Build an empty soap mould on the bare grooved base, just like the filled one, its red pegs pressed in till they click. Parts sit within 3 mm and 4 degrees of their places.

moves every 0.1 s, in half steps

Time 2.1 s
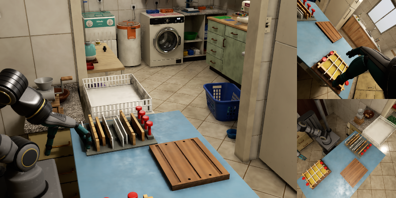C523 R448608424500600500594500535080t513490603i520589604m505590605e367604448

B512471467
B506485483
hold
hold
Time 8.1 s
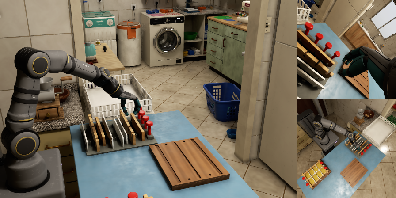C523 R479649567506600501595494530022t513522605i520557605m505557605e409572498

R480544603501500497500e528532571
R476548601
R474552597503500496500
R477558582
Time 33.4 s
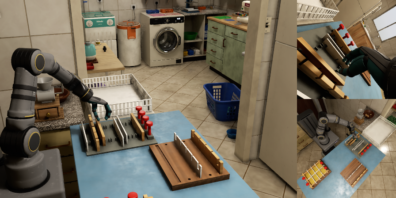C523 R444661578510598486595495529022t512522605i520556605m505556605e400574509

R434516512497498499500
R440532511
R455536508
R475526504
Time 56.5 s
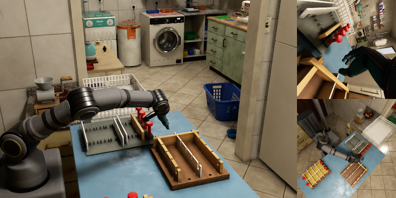C523 R516660559537592510487495599021t513522605i520556606m505556605e447598480

R427498559501546502500
R422500554501546502500
R418500550501546502500
R415500545501544502500
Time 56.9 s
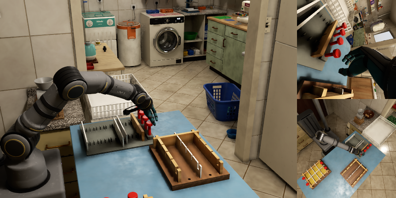C523 R503661568537593500514494599021t513522605i520556606m505556605e436585490

R417498539500544500500
R418496534498542501500
R419494531499540503500e391472580
R419494527501538502500e397484565
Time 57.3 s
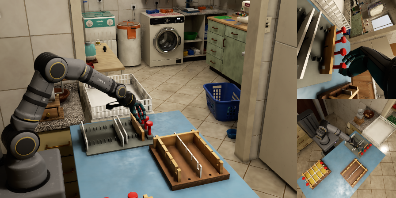C523 R488661574535593491538495592021t513522605i520556606m505556605e417577506

R415496522501540502500e396492557
R407498521500542500500e393498549
R397496520498546501500e394502540
R389496517498546501500
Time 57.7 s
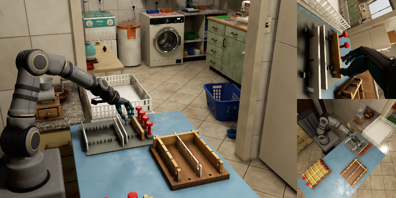C523 R473660578531594483559495581021t513522605i520556606m505556605e399576513

R382496512498548501500
R378498508498548501500
R373500503498548501500
R369502501498548501500
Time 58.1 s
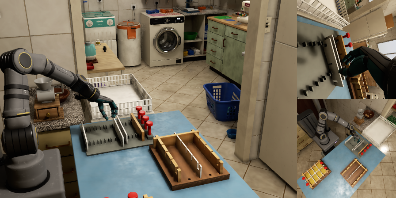C523 R452660579524594476579495561021t513522605i520556606m505556605e386576514

R365506496499546503500
R363514493499546503500
R384530491499540503500
R418548491496530502500
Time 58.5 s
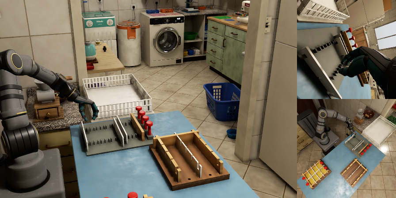C523 R429662578516594471592496538021t513522605i520556606m505556605e378578514

R456546494496518502500
R482530496
hold
R501502497
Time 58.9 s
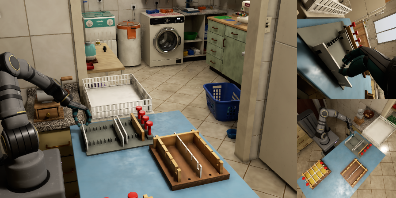C523 R423668577514594469595497531021t513522605i520556606m505556605e374581518

hold
hold
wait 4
R504518500500502500500
R506534499
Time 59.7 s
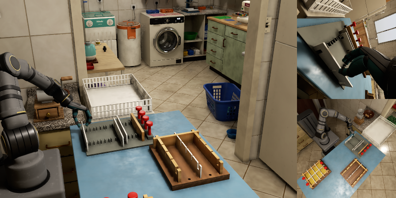C523 R423669577513594469595497531021t513522605i520556606m505556605e374581518

R506542499
R504534498
R503520496
hold
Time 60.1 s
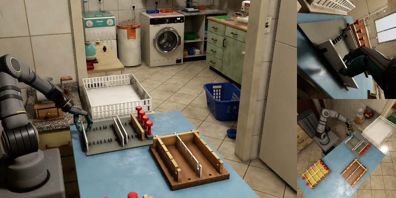C523 R423675577513594468595497530021t513522605i520556606m505556605e373584521

hold
R502500499
hold
Rt500504500i500495500m500497500
Rt500506500i500493500m500494500
Rt500506500i500493500
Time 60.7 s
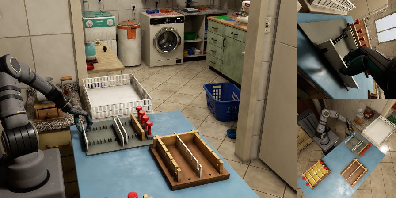C523 R423675577513594468595497530013t513526605i520552606m505553606e373584521

Rt500506500i500493500m500494500
Rt500505500i500493500m500494500
Rt500505500i500493499m500494500
Rt500505500m500494500
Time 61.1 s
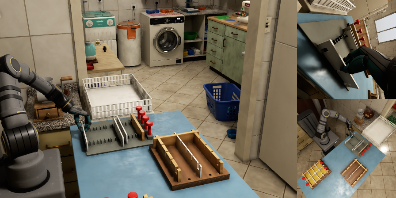C523 R423675577513594468595497530002t513530605i521545606m505546606e373584521

Rt500503499i499496499m500499499
Rt501508497i498495498m500498498
Rt501509496
R504498498t501509497i498494498m499496498
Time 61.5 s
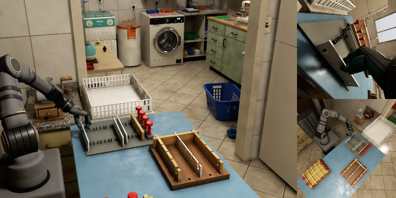C523 R423675577513594468595497530001t513531604i520544606m506546605e373584521

R504484498
R502466499i499494498
R502438499
R504416498
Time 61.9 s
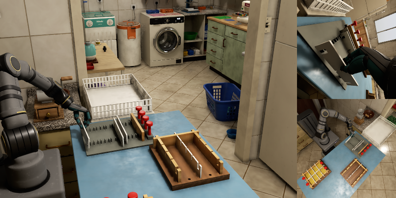C523 R423669577513594469595497530001t512531605i521543606m505546605e374582519

R517402498500498500500
R531402499500496500500
R550424501499490498500
R563452499499486498500
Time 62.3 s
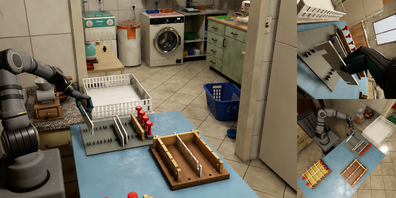C523 R427654577514594469595497533001t512531605i521543606m505546605e379576512

R571474497499482498500
R575482497500480500500
R597486495500472500500
R618490492500464500500
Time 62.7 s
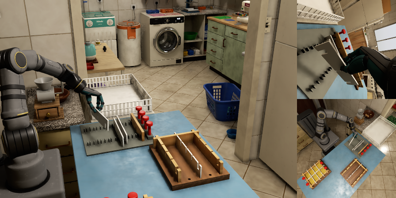C523 R443650578519594471589497546001t512531605i521543606m505546605e384574510

R633494487499458498500
R636496483499454498500
R631498479501454497500
R628500473502452499500
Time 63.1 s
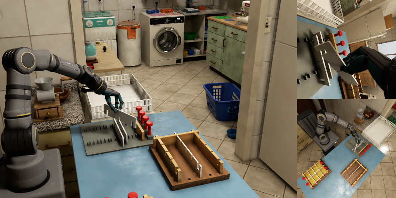C523 R466650576526593476574497568001t512531605i521543606m505546605e392573510

R621500468502454499500
R619500465500454500500
R613498461501454497500
R611498458501454497500e589508463
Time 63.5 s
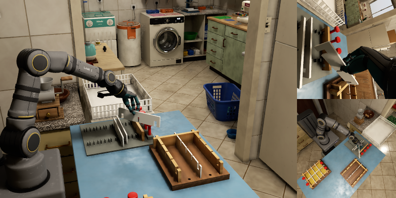C523 R483650571531593482556497583001t512531605i521543606m505546605e405574507

R604496452502454499500e590512453
R599498448502454499500
R593498445502452499500
R591496441502452499500
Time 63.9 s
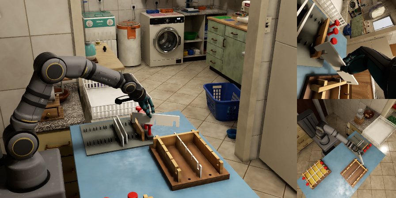C523 R503650562536593492528497596001t512531605i521543606m505546605e420576499

R585496438502452499500
R580496433502454499500
R575498427502454499500
R571500424502454499500
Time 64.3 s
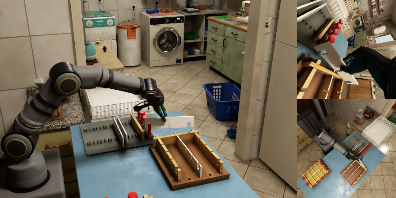C523 R515650553537593501504497600001t512531605i521543606m505546605e434583490

R566506420500454500500
R559512419499454498500
R545526431499462498500
R529538448499472498500
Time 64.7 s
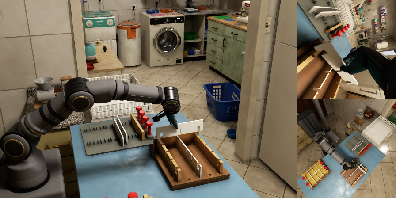C523 R526652539536593512476497597001t512531605i521543606m505546605e445594484

R516532474500484500500t503510497
R505518488
R501504497
hold
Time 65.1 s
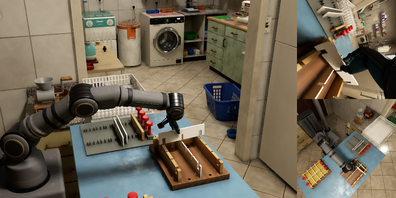C523 R528656537535593514471497596001t513531605i521543606m505546605e448599483

hold
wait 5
R497502504508510503500
R497506506513520504500
R497510506
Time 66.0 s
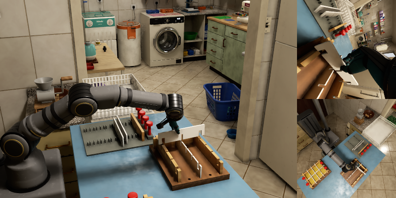C523 R527656538535593515475493597001t513531605i521543606m505546605e447598482

R499512503505512502500
R501518502
R500526500
R500532500
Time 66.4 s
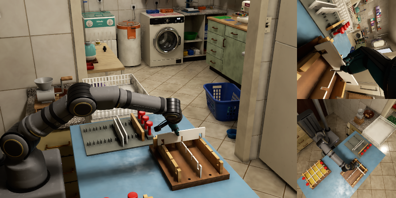C523 R527659538535593515481491598001t513531605i521543606m505546605e447598481

R499530498
R500520500
hold
hold
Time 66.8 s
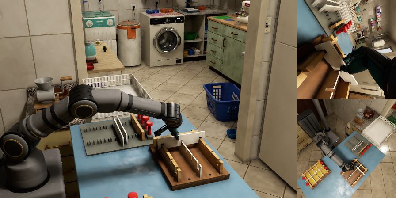C523 R527664538535593516481491598001t513531605i521543606m505546605e448599481

hold
R499504498503498501500
R501510497
R501516497
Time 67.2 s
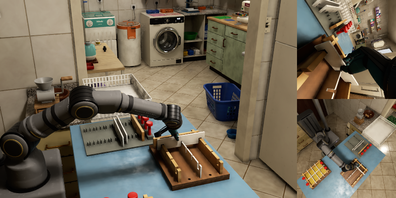C523 R527665538534592517480490597001t513531605i521543606m505546605e449600481

R502518499
R500522500
R499526498
R499526498
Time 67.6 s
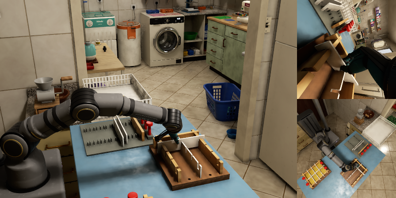C523 R527669538534592517480490597001t513531605i521543606m505546605e450601480

R500522500
R500514500
R500508500
hold
hold
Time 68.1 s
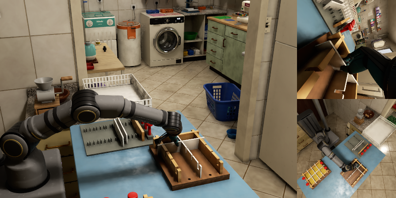C523 R527671538534592517480490597001t513531605i521543606m505546605e450603480

hold
Rt501505498i499497499m500498499
Rt500499500i500499500m500499500
Ri500501500m500501500
Rt500499500i500502500m500502500
Rt500498500i500503500m500503500
Rt501498500i501507501m500504500
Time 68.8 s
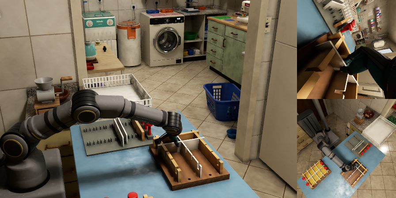C523 R527671538534592517480490597004t512529605i521543606m505547605e450603480

Rt501494500i501513500m500506500
Ri500514500
Rt500498500i500510499
Ri499502499
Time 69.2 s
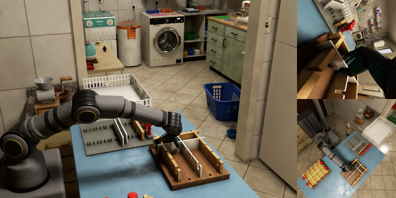C523 R527672538534592517480490597018t513524605i521556606m505553605e450603480

Ri499498499
hold
R498480501
R495446503
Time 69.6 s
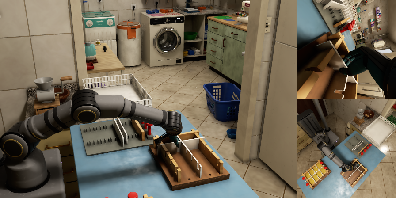C523 R527670538534592517480490597016t513525605i520554605m505553605e450602480

R480426513500510500500
R458436529498524501500
R443462541499538503500
R435484548499544503500
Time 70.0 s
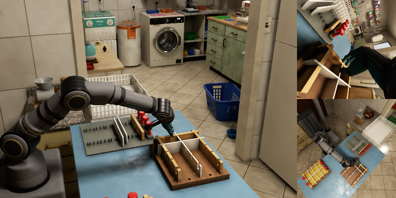C523 R520660543536593511494490599016t513525605i520554605m505553605e443592481

R435494548499546503500
R436498545498548501500
R436498545496548502500
R436500547497548504500
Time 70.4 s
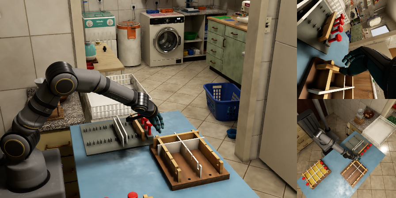C523 R509660550536593500523491597016t513525605i520554605m505553605e432581486

R438500546497546504500
R442500544499544503500
R444498540498540501500
R448498539498538501500
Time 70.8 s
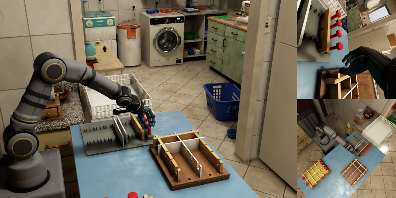C523 R499661557533594490547493588016t513525605i520554605m505553605e420576498

R451498537498536501500
R451498537499538503500e415506587
R450498538499540503500
R446498539498542501500
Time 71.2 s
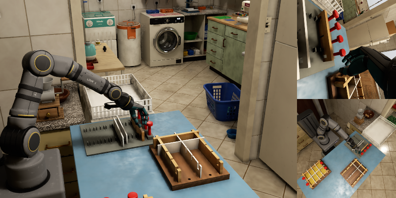C523 R490661563528594483565494576016t513525605i520554605m505553605e406576513

R442496544497544499500
R439494548497546499500
R439496548498548501500
R439502548498548501500
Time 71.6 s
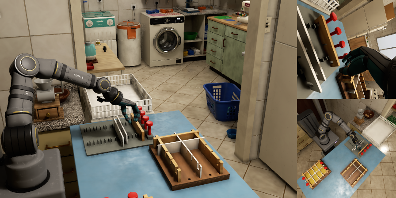C523 R479660571522594475583495555016t513525605i520554605m505553605e388585527

R442512544498546501500
R450522538498542501500
R465536527498534501500
R479540516499524503500
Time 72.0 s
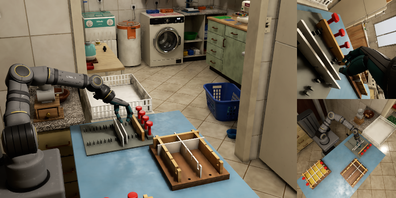C523 R470664577515594469594496534016t513525605i520554605m505553605e378597536

R490532507
hold
hold
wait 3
R503498496
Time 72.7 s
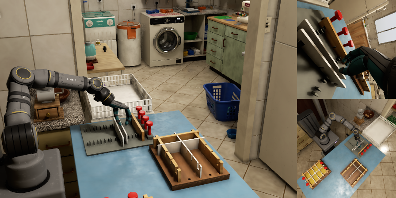C523 R469667578513594469595497531016t513525605i520554605m505553605e378601538

hold
hold
hold
R504510500499500498500t500503500i500499500m501498500
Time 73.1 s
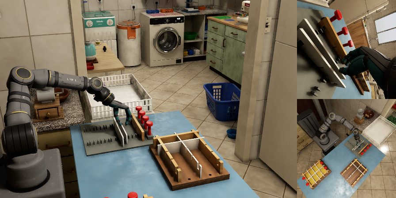C523 R470667577513594469595497531016t513525605i520554605m505553605e378600538

R504518500i501500500m500499500
R504522500t500506498i500498499m500497499
R503516501t500503500i500498500m500498500
R499510507t500502499i499500500m500499499
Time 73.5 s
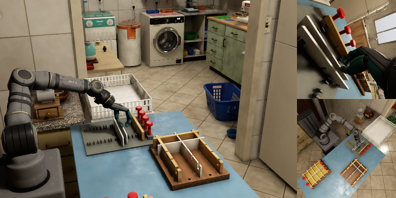C523 R470670578514594468595496531009t513529604i520552605m505551605e378602539

R495508516t500504499i499499500m500498499
R494508523t500499500i500499500m500499500
R493508526t500500501i501500500m500500501
R495508525t500503499i500499500m500499500
